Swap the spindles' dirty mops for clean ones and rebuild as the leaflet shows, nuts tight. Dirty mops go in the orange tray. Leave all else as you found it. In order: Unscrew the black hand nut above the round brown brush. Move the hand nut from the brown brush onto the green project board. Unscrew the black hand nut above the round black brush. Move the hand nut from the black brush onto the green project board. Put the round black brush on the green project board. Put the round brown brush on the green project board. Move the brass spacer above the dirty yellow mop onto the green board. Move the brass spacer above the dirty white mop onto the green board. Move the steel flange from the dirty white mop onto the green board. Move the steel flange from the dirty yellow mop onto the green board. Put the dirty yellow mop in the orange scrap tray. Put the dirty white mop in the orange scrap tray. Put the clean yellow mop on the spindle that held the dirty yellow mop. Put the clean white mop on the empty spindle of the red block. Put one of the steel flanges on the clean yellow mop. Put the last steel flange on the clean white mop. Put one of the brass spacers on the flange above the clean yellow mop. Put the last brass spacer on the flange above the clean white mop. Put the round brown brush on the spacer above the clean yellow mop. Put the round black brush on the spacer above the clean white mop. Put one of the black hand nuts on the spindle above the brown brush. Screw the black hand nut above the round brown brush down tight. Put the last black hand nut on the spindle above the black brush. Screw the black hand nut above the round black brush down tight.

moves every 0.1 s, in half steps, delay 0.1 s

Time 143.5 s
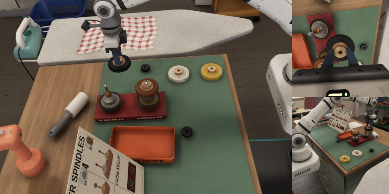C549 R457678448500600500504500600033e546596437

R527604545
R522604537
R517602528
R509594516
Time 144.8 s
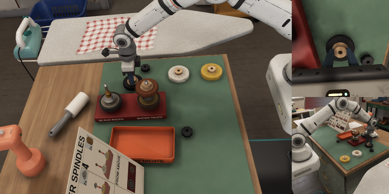C549 R463716459500600500505500600033e540606445

R501500499
hold
R500492500
R500472500
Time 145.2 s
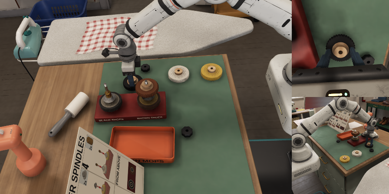C549 R463716458500600500505500600052e540606445

R500446494
R500422473
R499414448
R500414428
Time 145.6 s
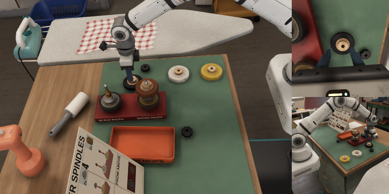C549 R463704455500600500505500600052e543601443

R504422421
R521432416
R540440416
R562454423
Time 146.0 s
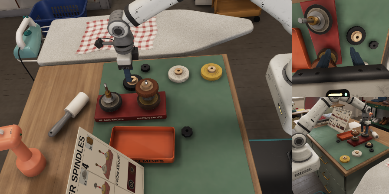C549 R466688438500600500505500600052e549592435

R573466432
R564480451
R546490470
R522498486
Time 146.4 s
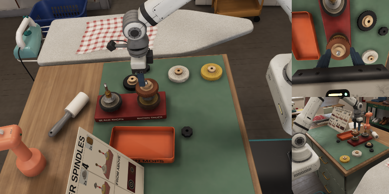C549 R479682425499600501505500600052e560580428

hold
hold
hold
R501512501
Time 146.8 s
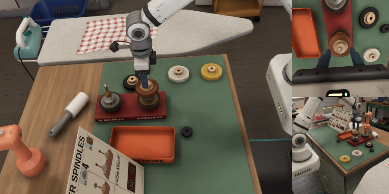C549 R480682424500600500505500600052e562579427

R503526500
R500532500
R500526500
R500516500
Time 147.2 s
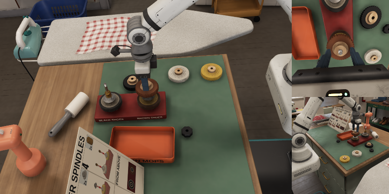C549 R481687424500600500505500600052e561580427

hold
R500500500
hold
R501498501500500500460
R500498500500500500460
R500500500500500500460
